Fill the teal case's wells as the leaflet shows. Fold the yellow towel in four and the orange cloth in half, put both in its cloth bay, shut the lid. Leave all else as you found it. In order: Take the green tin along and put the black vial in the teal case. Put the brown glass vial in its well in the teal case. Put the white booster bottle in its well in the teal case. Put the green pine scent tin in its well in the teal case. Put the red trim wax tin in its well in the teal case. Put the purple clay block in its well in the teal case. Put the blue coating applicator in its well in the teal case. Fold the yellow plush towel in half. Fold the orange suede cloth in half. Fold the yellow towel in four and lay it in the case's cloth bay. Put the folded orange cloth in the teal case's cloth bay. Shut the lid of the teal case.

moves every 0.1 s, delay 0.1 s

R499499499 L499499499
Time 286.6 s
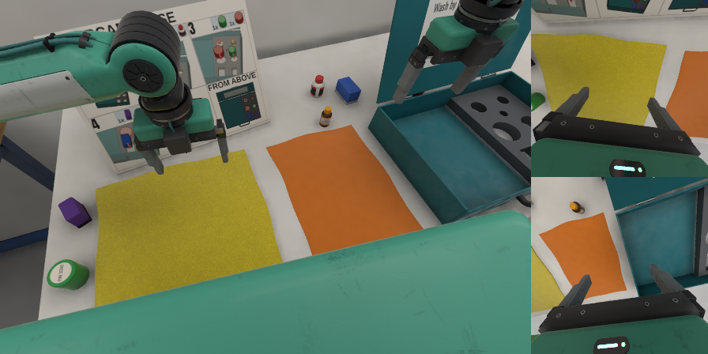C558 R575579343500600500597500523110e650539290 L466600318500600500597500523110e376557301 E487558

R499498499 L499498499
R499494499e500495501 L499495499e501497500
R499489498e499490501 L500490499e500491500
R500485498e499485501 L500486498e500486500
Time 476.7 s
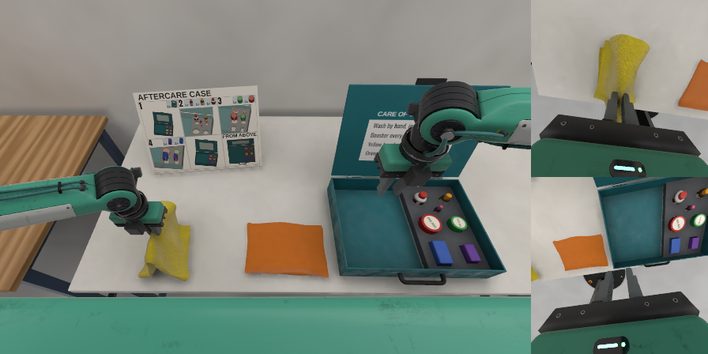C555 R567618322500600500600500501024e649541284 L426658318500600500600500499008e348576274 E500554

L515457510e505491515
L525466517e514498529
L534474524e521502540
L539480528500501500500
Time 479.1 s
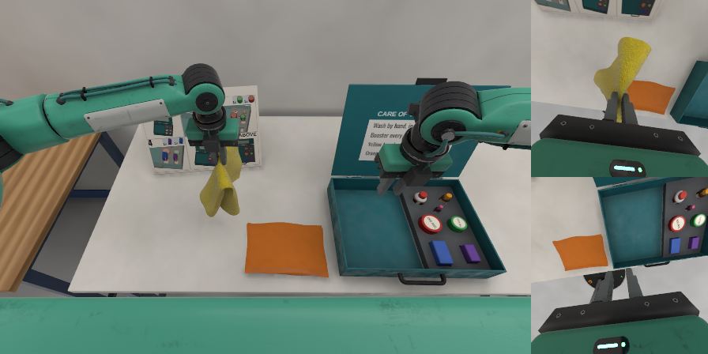C555 R567618322500600501600500501024e649541283 L472629352500600500600500499008e384574318 E500554

B498494500
B496483500
B493471500
B490461500
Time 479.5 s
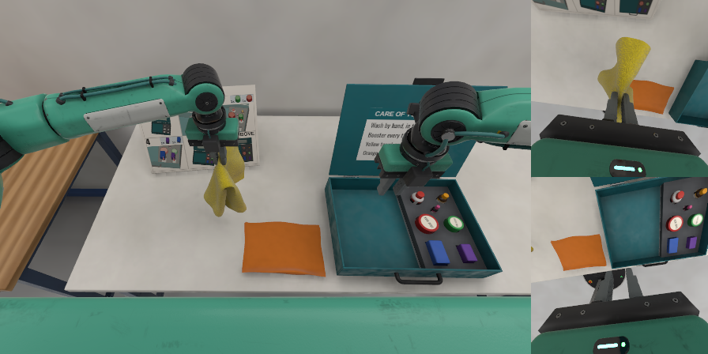C555 R568617321501600500600499501024e651541283 L472630351501600500600499499008e386574317 E500554

L505498498500501501500 B488451500
B487444500
L501499499 B485440500
B484438500
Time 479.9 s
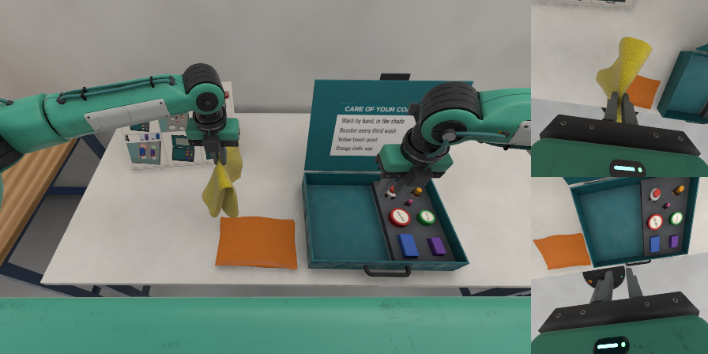C555 R567618322500600501600500501024e649541283 L471629352500600500600500498008e384574318 E500554

B484436500
B485439500
B486444499
B488451499
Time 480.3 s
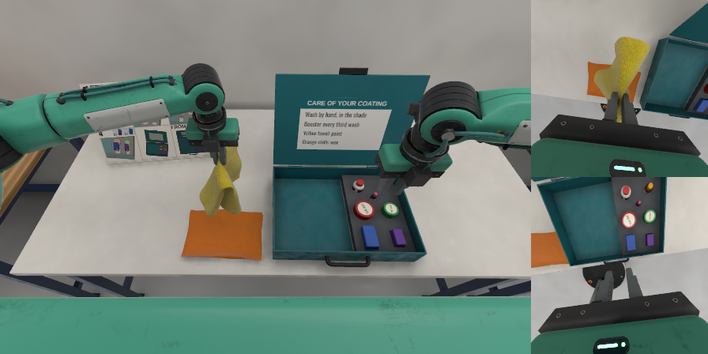C555 R567618322500600501600500501024e648541283 L471629352500600500600500498008e383574318 E500554

B491460500
B493469500
B495481500
hold
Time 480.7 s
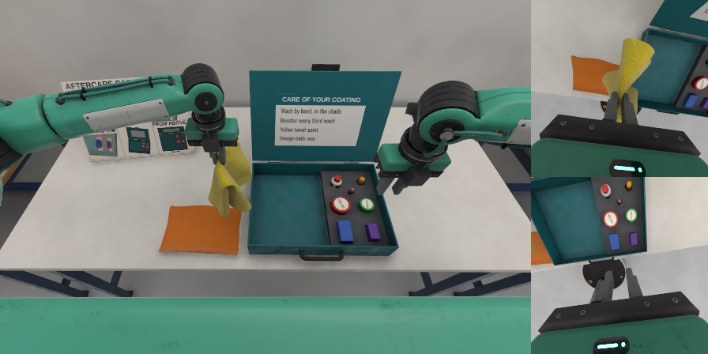C555 R566618322500600501600500501024e647541284 L470629352500600500600500498008e382574318 E500554

hold
hold
hold
hold
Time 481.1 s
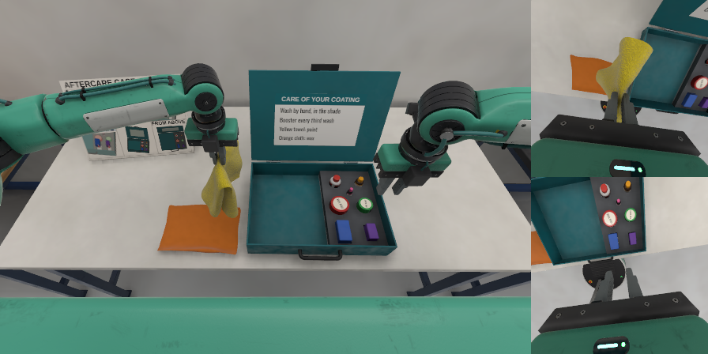C555 R567618322500600500600500501024e650541283 L472630352500600500600500498008e385574318 E500554

hold
hold
hold
hold
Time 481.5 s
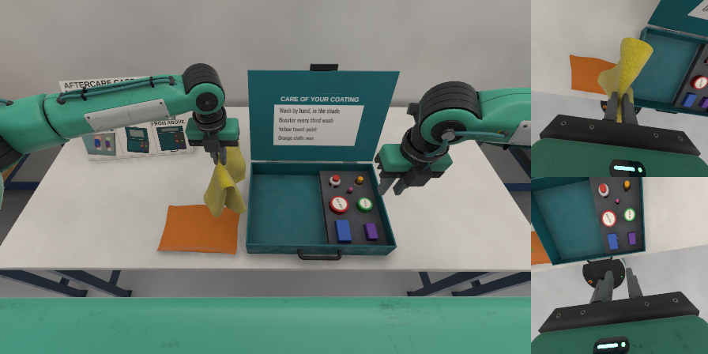C555 R567618322500600501600500501024e649541283 L471629352500600500600500498008e384574318 E500554

hold
hold
hold
hold
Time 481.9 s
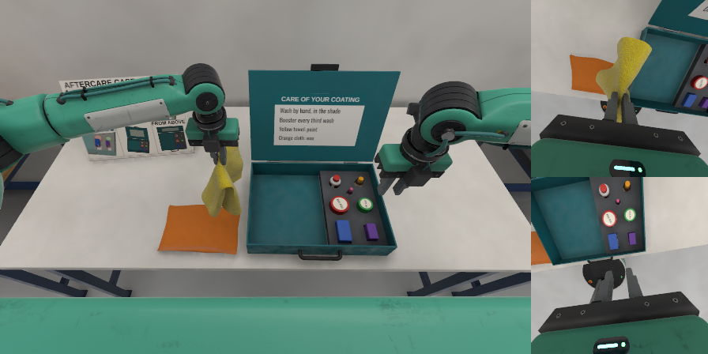C555 R567618322500600500600500501024e649541283 L471629352500600500600500498008e384574318 E500554

hold
hold
hold
hold
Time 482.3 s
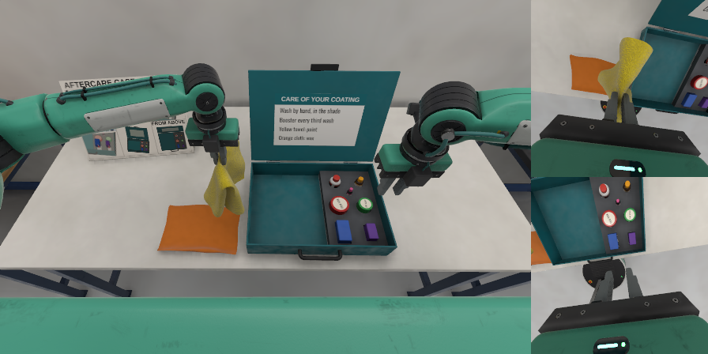C555 R567618322500600500600500501024e649541283 L471629352500600500600500498008e384574318 E500554

L516507500
L532515500
L540519501
L540519502500501500500
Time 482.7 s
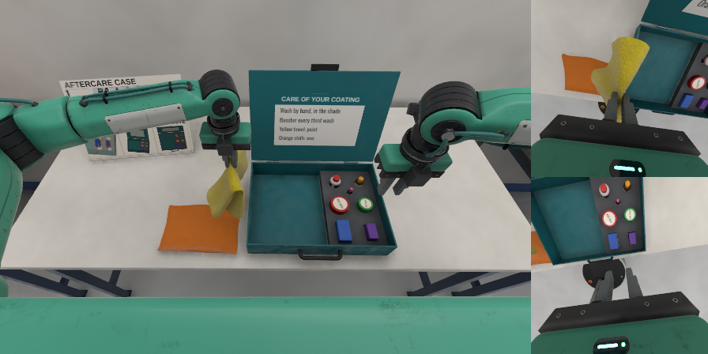C555 R567618322500600501600500501024e649541283 L483635352500600499600500498008e394578323 E500554

L538521500
L534523499e533512510
L530524499
L528526499
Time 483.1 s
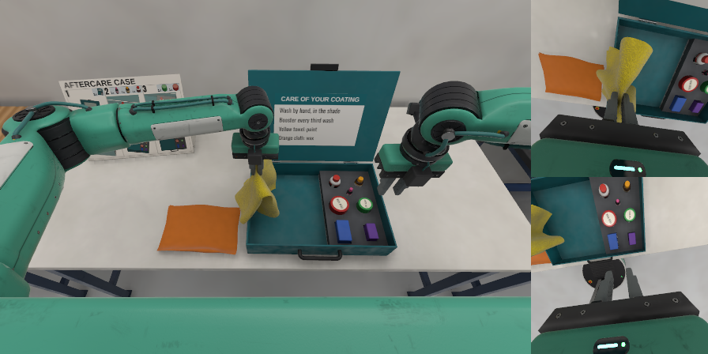C555 R567618322500600501600500501024e649541283 L498645353500600499600500497008e408583327 E500554

L526528499
L525529499
L524529499
L524529499
